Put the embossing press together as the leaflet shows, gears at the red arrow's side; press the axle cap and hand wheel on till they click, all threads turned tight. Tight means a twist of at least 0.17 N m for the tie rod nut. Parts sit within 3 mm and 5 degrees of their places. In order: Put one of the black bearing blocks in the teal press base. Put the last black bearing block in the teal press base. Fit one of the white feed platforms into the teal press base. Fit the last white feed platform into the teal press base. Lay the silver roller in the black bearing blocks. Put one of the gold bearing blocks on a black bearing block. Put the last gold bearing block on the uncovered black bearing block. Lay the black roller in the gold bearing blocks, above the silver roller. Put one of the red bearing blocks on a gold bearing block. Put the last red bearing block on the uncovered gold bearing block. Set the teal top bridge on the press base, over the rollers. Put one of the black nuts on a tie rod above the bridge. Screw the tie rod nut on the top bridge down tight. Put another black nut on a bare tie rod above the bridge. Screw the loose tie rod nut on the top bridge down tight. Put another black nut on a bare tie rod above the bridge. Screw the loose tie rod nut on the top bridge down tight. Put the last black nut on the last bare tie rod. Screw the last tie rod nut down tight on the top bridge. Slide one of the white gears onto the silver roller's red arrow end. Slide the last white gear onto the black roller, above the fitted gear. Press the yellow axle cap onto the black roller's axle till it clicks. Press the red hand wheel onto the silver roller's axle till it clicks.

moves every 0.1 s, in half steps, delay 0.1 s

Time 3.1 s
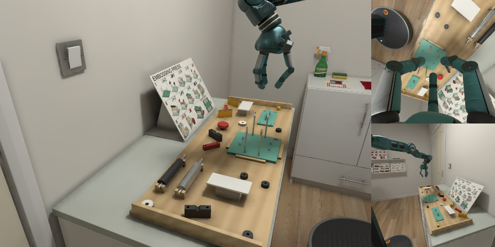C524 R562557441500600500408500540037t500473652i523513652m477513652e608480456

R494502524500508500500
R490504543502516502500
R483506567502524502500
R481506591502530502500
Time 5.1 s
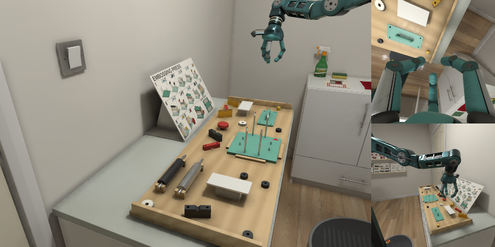C524 R609566578501600502563497578038t500473652i523513652m477513652e655507534

R597502556498540502500
R584502544500534502500
R567502533500526500500
R548502521500518500500
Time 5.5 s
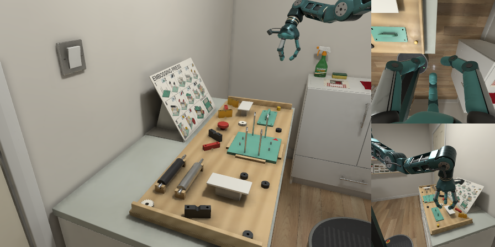C524 R630566590500600500582500557038t500473652i523513652m477513652e668511538

R527502511500510500500
R512500503
hold
R498500500500500500500
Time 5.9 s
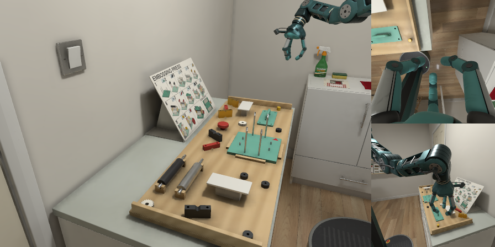C524 R635567592500600500586500551038t500473652i523513652m477513652e670512538

hold
hold
B500500503
B500500510
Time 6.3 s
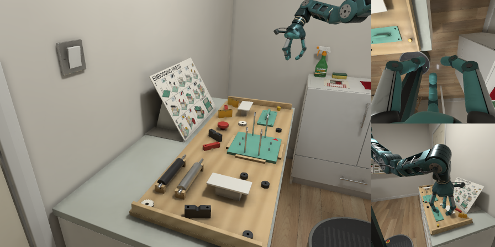C524 R635567592500600500586500551038t500473652i523513652m477513652e670511538

B500500520
B500500529
B500500537
R498500498 B500500545
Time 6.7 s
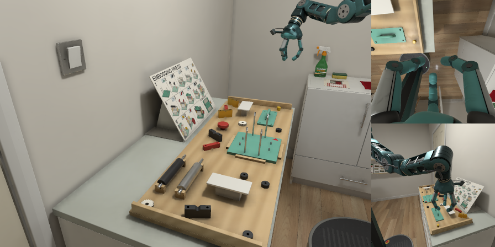C524 R626567587500600500582500557038t500473652i523513652m477513652e663511534

R498500498 B500500552
B500500558
B500500563
B500500569
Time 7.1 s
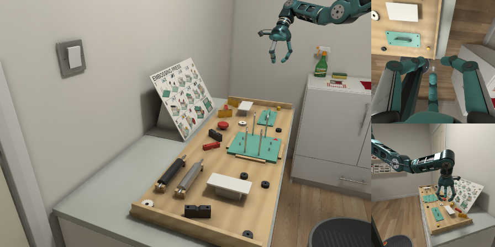C524 R609567573500600500573500568038t500473652i523513652m477513652e654512528

R498500498 B500500573
B500500576
B500500579
B500500581
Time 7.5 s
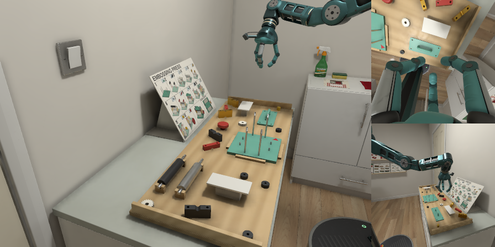C524 R586567548500600500557500582038t500473652i523513652m477513652e640512514

B500500580
B500500580
B500500579
B500500577
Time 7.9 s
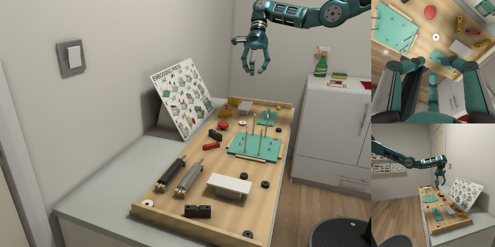C524 R566567510500600500532500595038t500473652i523513652m477513652e627512489

B500500574
B500500569
B500500564
B500500558
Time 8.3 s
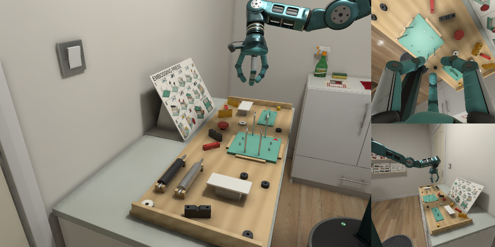C524 R558567477500600500510500600038t500473652i523513652m477513652e622512471

B500500552
R500498502 B500500544
B500500536
R502500502 B500500528
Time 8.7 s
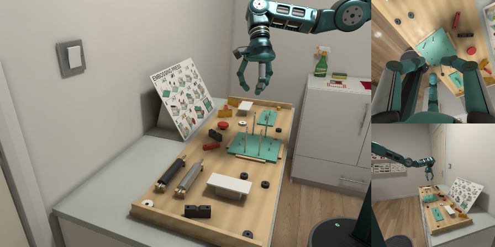C524 R557566453500600500495500600038t500473652i523513652m477513652e621511458

R502500502 B500500520
R500500502 B500500512
R500500504 B502500504
R500500502 B509500500
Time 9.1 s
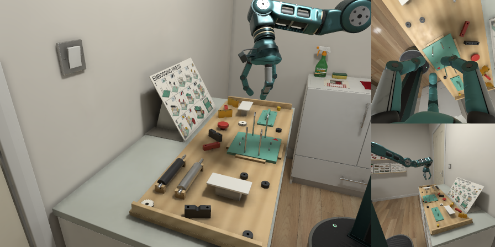C524 R558567446500600500489500599038t500473652i523513652m477513652e621512455

B520500499
B531500499
B542500499
B551500500
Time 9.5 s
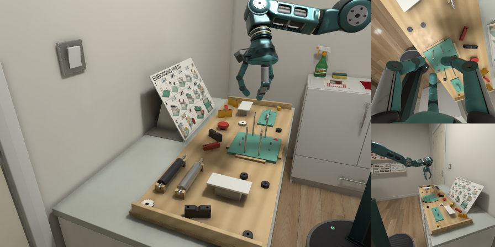C524 R553566442499600499490501599038t500473652i523513652m477513652e616512450

B557500500
B561500500
B564500499
B564500499
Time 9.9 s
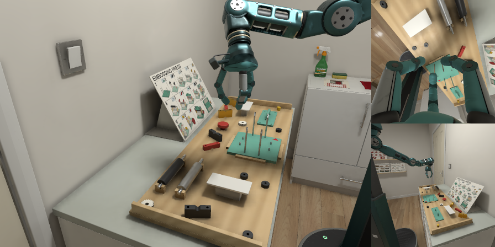C524 R533567424500600500490500599038t500473652i523513652m477513652e597512434

B562500500
B558500500
B551500500
B542500500
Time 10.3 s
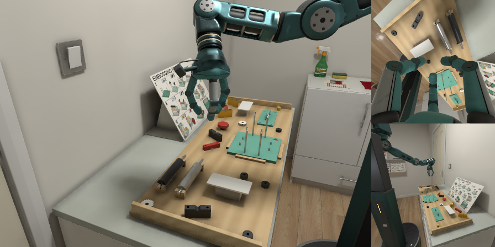C524 R510567404500600500490500599038t500473652i523513652m477513652e573512412

B532500500
B522500500
B510500500
B502500506
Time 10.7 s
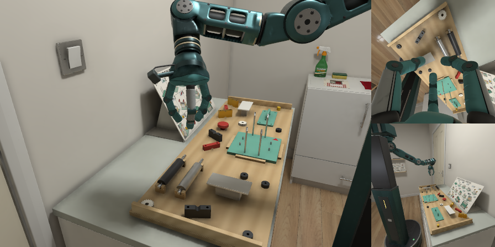C524 R501567396500600500490500599038t500473652i523513652m477513652e565512405

B499500519
B499500536
R500500496 B500500549
R499502492 B500500560
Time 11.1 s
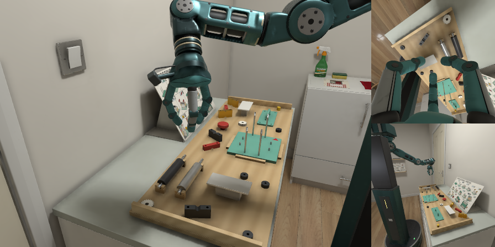C524 R503566386500600499482500598038t500473652i523513652m477513652e566512397

B500500567
B500500569
R502498500 B500500567
B500500563
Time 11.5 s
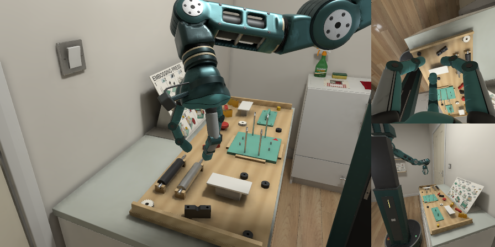C524 R511567354500600500463500593038t500473652i523513652m477513652e570512379

B500500554
R500500502 B500500542
R498500502 B500500527
R498500504 B500500512
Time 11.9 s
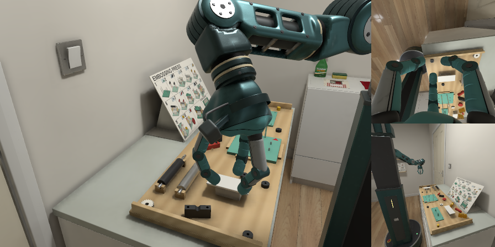C524 R521567333500600500449500586038t500473652i523513652m477513652e575512368

hold
hold
R500500502
hold
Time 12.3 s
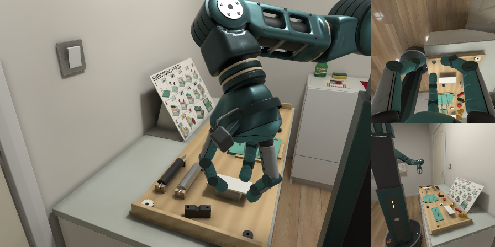C524 R521567332500600500448500585038t500473652i523513652m477513652e575512368

hold
hold
R500504500
R500516500e500516500
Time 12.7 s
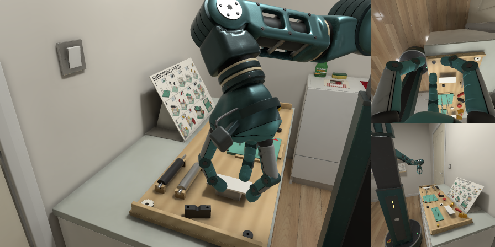C524 R521567332500600500448500586038t500473652i523513652m477513652e575512368

R500528500e500532500
R502538500e500542500
R500544500e500540500
R500552500e500540500
